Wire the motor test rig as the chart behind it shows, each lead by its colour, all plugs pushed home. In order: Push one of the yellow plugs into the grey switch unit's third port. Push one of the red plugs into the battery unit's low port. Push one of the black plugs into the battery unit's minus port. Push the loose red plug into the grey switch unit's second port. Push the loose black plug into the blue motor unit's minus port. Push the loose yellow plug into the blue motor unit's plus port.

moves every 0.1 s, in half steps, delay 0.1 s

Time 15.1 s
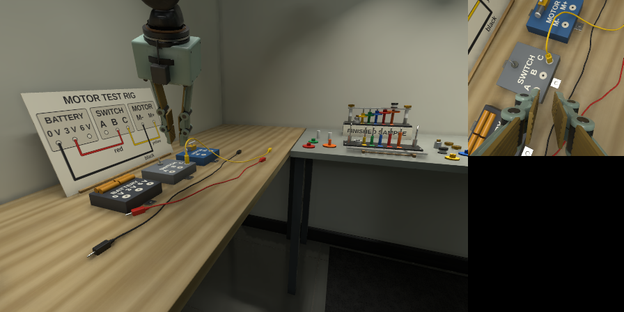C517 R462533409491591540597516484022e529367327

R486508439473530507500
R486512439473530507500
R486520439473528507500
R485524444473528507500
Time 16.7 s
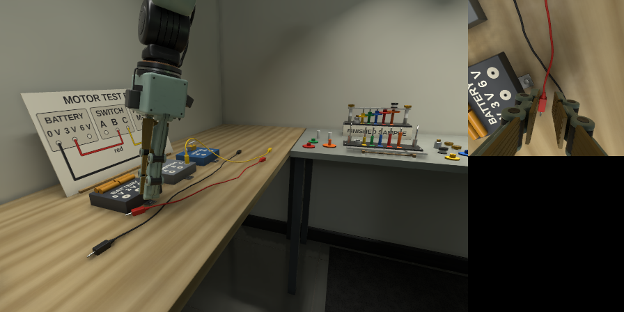C517 R452556378484598488560500420022e524384337

hold
hold
R493520495500502500500
R486538492500504500500
R486542490
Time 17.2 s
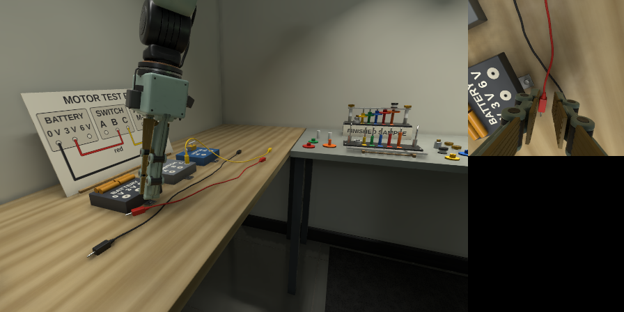C517 R452557378483598488559500420022e524385338

R491526494
R495514495
R497508496
R506502489
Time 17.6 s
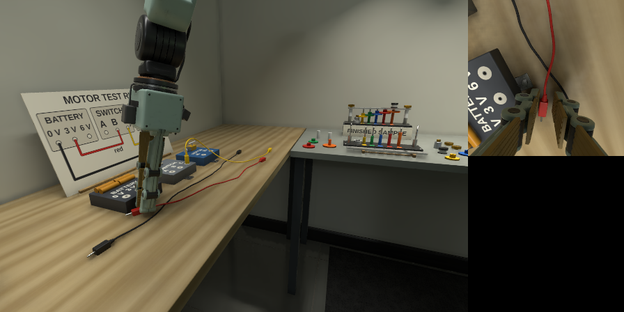C517 R450564376484598488559500419022e521390338

R511500484498500502500
R510500486490500512500
R506498497482500522500
R501498506477500529500
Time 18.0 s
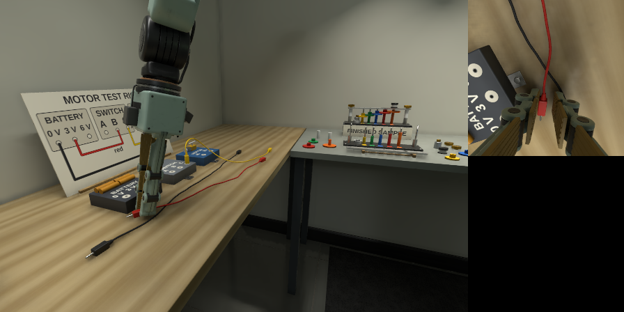C517 R451564374480597486558500419022e522389339

R497500505475500531500
R497502505476500533500
R498502502476500533500
R500502502476500533500
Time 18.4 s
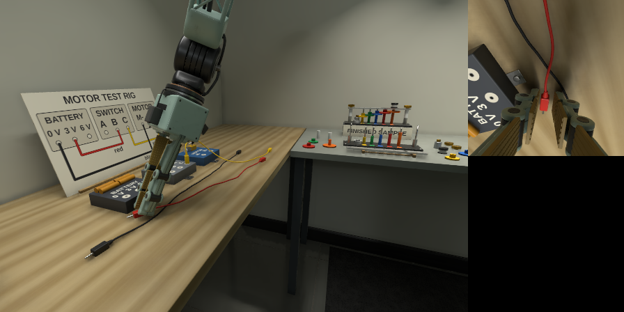C517 R451564374462588472559500419022e530393349

R498500500476500533500
R498500502481500528500
R498500500487500519500
R500500500492502510500
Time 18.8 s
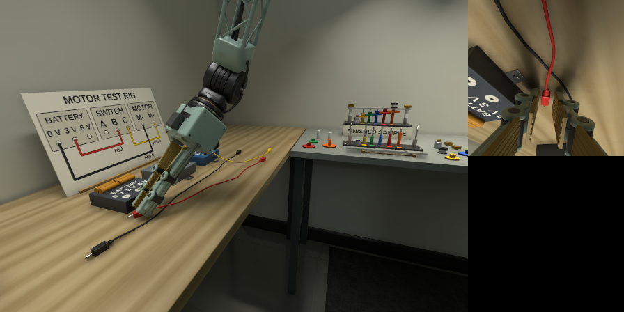C517 R450564374445573460559500419022e536402360

hold
R500502500498500502500
hold
hold
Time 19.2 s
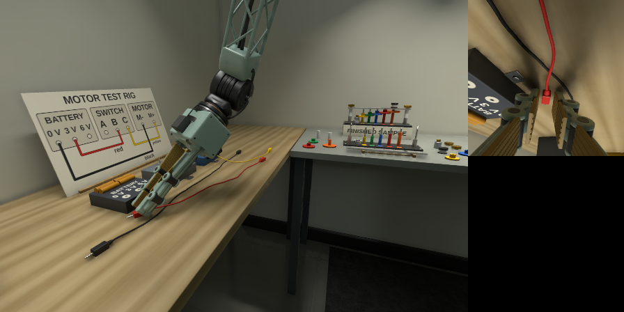C517 R450564374442569458558500419022e538404362

R500498500500500500478
hold
hold
hold
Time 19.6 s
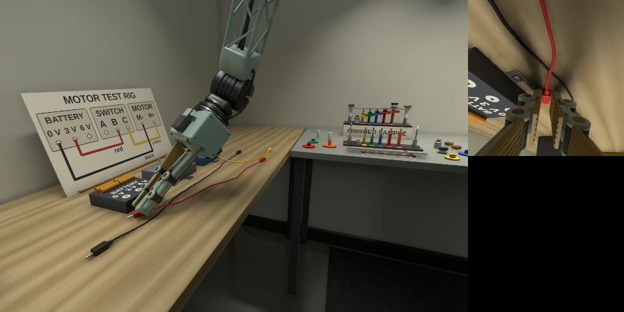C517 R450564374442569458558500419012e538404362

hold
hold
R500498500502500500500
R498488500507496497500
R496474501515492493500
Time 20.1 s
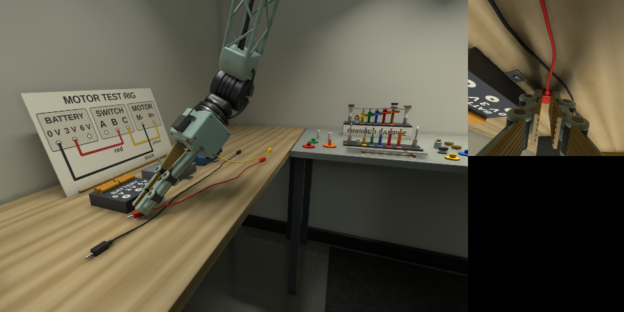C517 R450564374442570458558500419012e538404362

R496458499526488487500
R494448499532486484500
R494446499535486481500
R492450501535484481500
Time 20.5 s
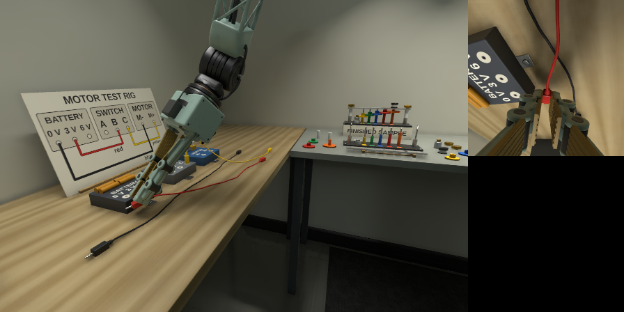C517 R449556374449579466564509424012e536391354

R490450502535482483500
R491450504535482481500
R491454504533484481500
R491458506533484481500
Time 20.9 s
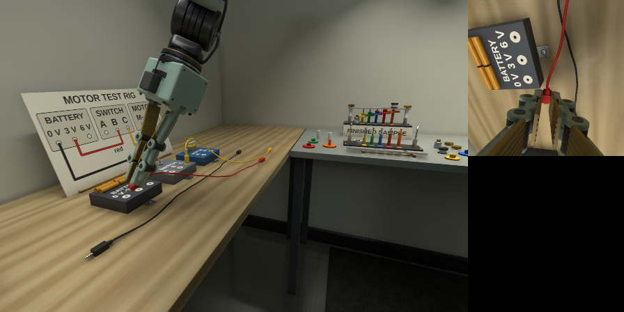C517 R448546375462590481575518436012e533376340

R491462508533482483500
R489464508535480483500
R491470508533480483500
R489472508533482483500
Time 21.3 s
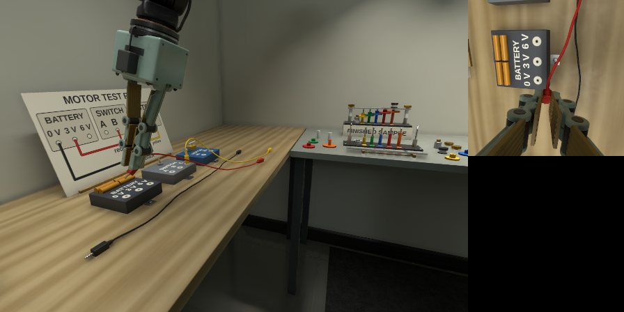C517 R446537376474596498585522452012e529368328

R492476510533482483500
R492482512533480483500
R492486512533480483500
R490488512532480486500
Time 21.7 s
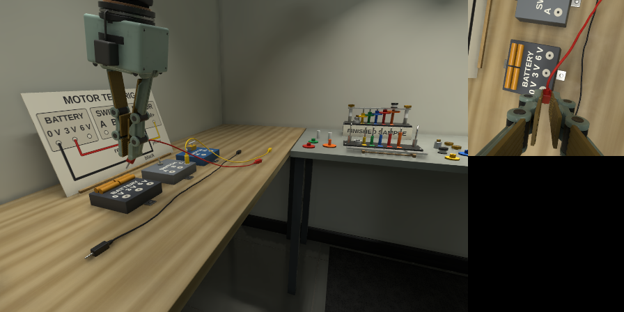C517 R445532378483597517593521470012e525364318

R492494514532478486500
R492498514530478486500
R492504514530478488500
R494510513530478488500
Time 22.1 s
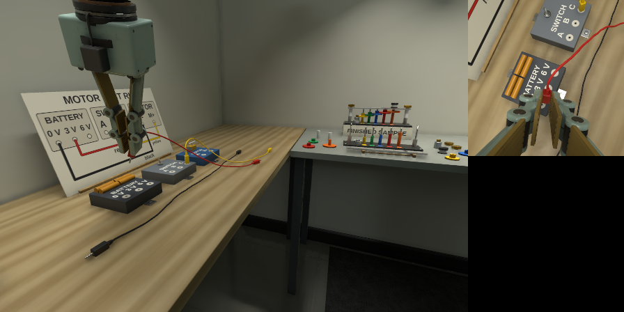C517 R443531381488593534598516489012e520364311

R496516511529478490500
R496520511525478491500
R498526509523478494500
R497530507524480496500
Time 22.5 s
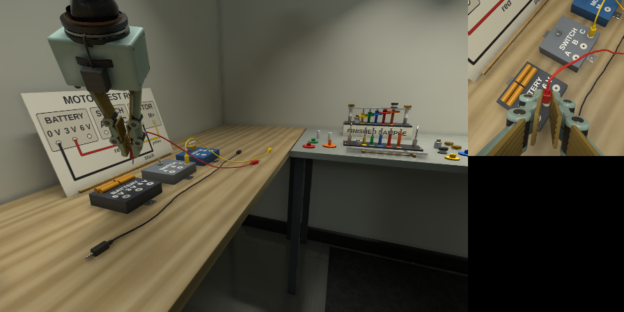C517 R442534383488586549599509508012e516367307

R499534506522480496500
R501538504522480496500
R502548502520478498500
R500548500518478501500
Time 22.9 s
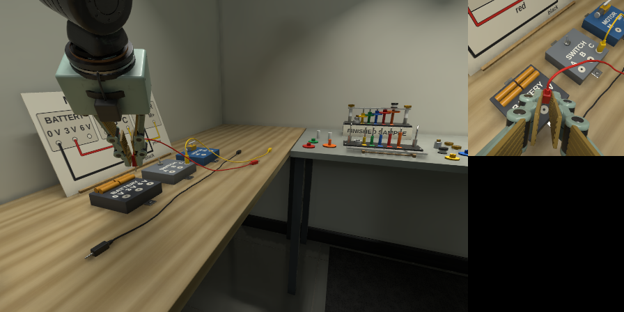C517 R442541385483579559597503524012e511373306

R502538498513484502500
R502526498508490500500
R502512498
hold
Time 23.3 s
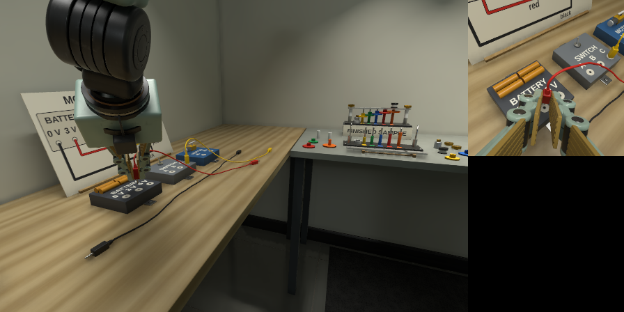C517 R443549384475572565593500536012e507380308

hold
hold
hold
R500508502
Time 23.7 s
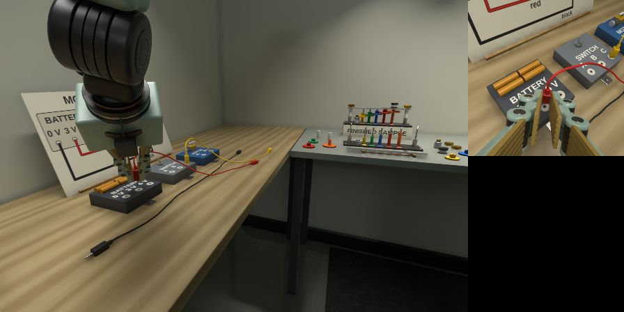C517 R442549384475572565593500536012e506381308

R500518502
R500520502
R500516500
R500514498
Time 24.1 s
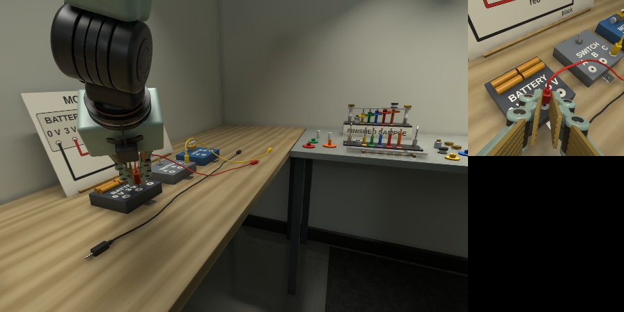C517 R443552385475572565593500536012e505383308

R500518500
R500522502
R500520502
R500524502
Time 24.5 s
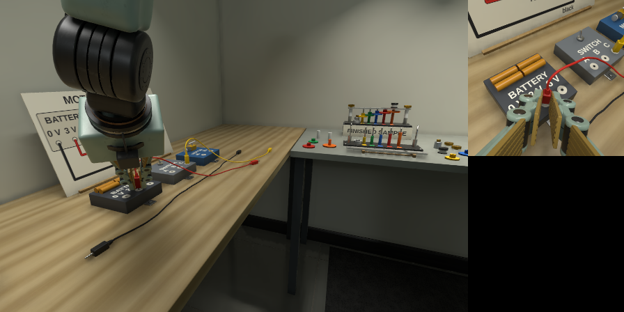C517 R443555384475572565593500536012e504385309

R500526502
R500524502
R500524502
hold
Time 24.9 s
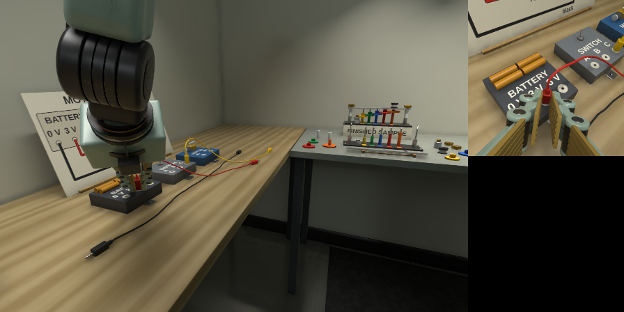C517 R443556384474570566593500536012e503387309

R500522502
R500516502
R500510502
R500506502
hold
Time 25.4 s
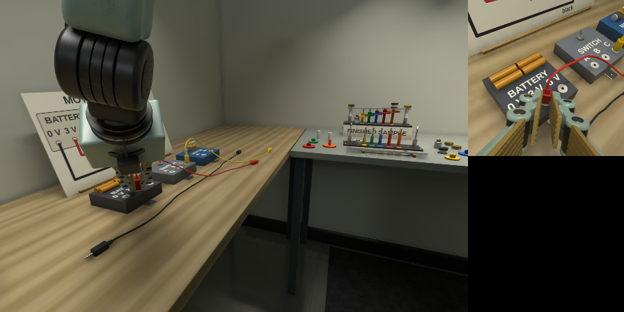C517 R443556384475571566593500536012e503387309

hold
R500506500
R500506500498500498510
hold
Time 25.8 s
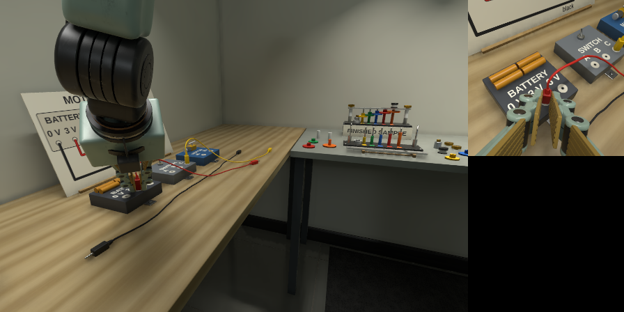C517 R443556385475571565593500536012e504386309

hold
hold
R503492493
R508476480
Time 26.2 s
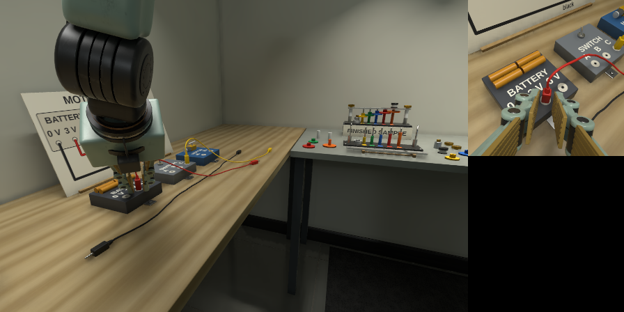C517 R443556384475572565593500536022e504387309

R510462476498502500500
R506460480493506497500
R504464487489510494500
R501460485484512493500
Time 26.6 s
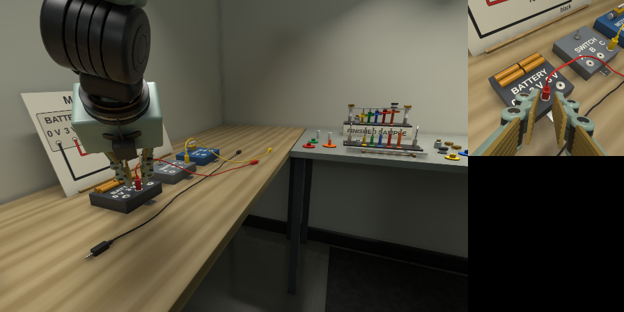C517 R444549380477574563594500534022e506380306

R503460481482512493500
R500462480482512493500
R502466479483514495500
R502470479481514497500
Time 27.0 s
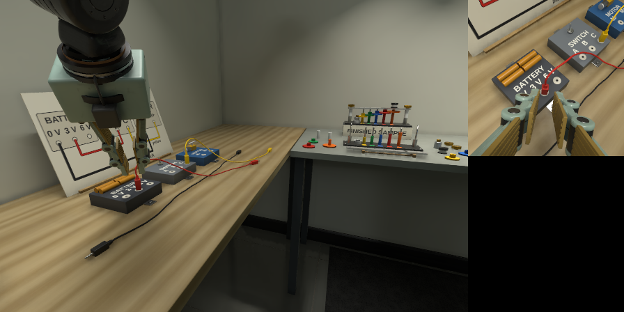C517 R445541376486582556597499525022e510371303

R502476477481512497500
R500478478479512498500
R502480477477514498500
R504484477477516498500
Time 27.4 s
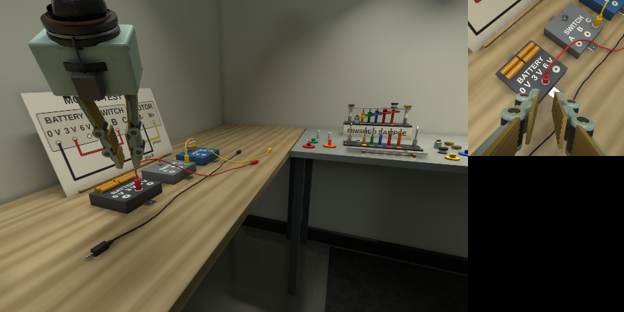C517 R445535371492589545599501516022e514366302

R501486475476516501500
R501490471472516501500
R503494471470516504500
R500500469468516504500
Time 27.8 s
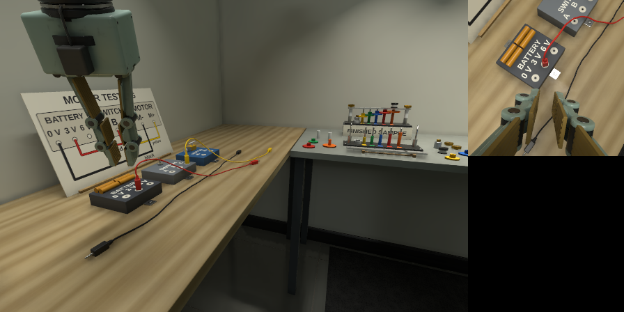C517 R445532366496595530600504504022e517363304

R502504469464516505500
R503508471462518505500
R501512473463518507500
R501518475463516507500
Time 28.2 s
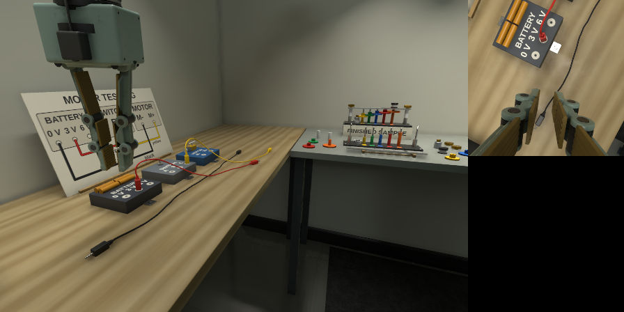C517 R445533359495600508599506490022e520364309

R502522477463514507500
R502526477461514509500
R502530479461514509500
R503530483461514509500
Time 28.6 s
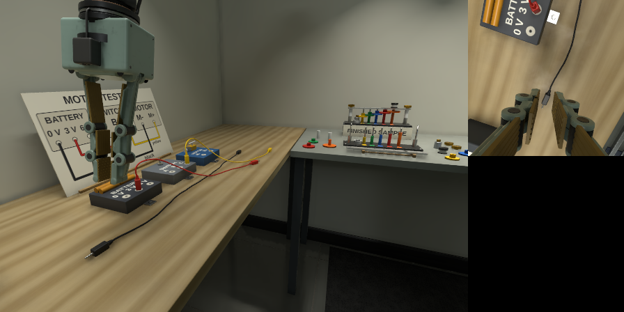C517 R445538354489598484597507477022e521369319

R503534483461514509500
R501536485461514509500
R504540487461514509500
R502544489461512511500
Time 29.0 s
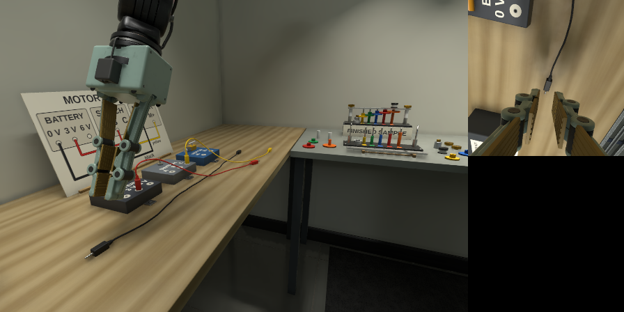C517 R444544350481590461594505466022e523379331

R502546491461512511500
R503546493459512512500
R503542495465510509500
R504530497475506507500
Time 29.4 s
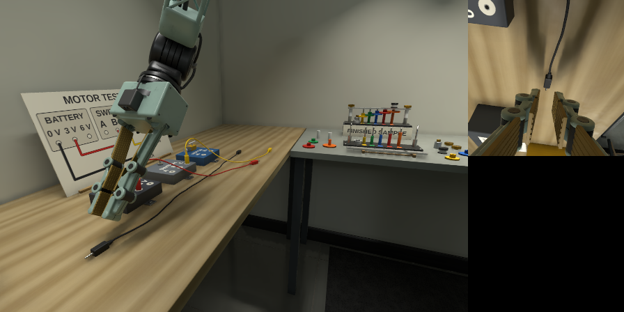C517 R444553349471576441590501457022e523396345

R504516497487504505500
hold
hold
hold
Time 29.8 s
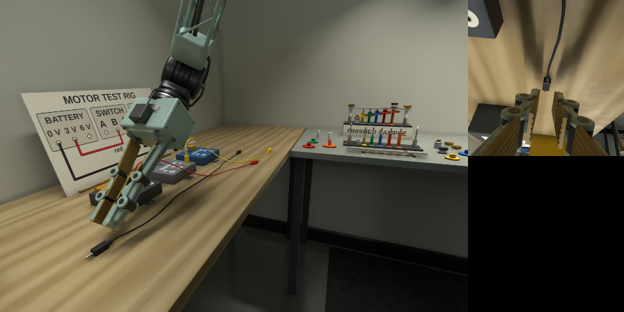C517 R444556349468569436589500455022e524405351

hold
R495520493
R489538486
R491542483
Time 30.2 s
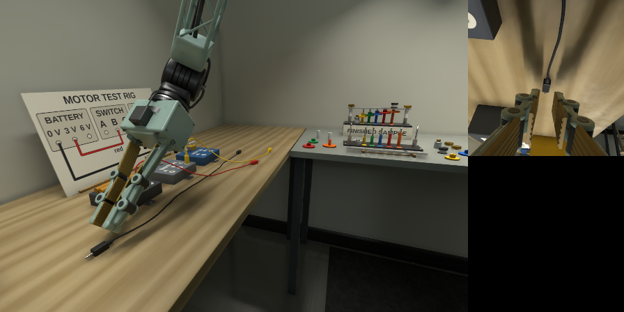C517 R444559348468570436589500455022e524406351

R496528489
R497514496
R498510498
hold
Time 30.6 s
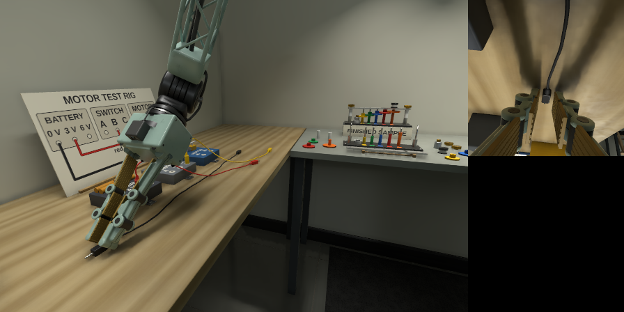C517 R443564346468569436589500455022e521411351

hold
hold
R500500500500500500478
hold
hold
